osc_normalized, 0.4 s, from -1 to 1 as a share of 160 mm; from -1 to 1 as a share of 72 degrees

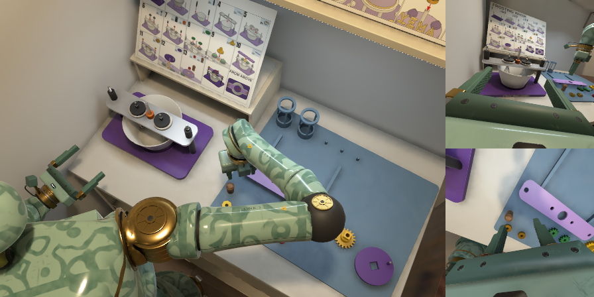R 240 -473 947, 0 0 -100, -9 -100 0, 56. L 391 -64 979, 48 -88 4, -88 -48 -1, 110. Base. Camera -190 -333 2025, 43 -9 -90, -29 -96 -4

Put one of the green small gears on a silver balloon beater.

[-0.423, -0.324, -0.260, -0.003, -0.004, -0.114, -0.01, 0.000, 0.000, 0.000, 0.000, 0.000, 0.000, -1.00, 0.000, 0.000, 0.000]
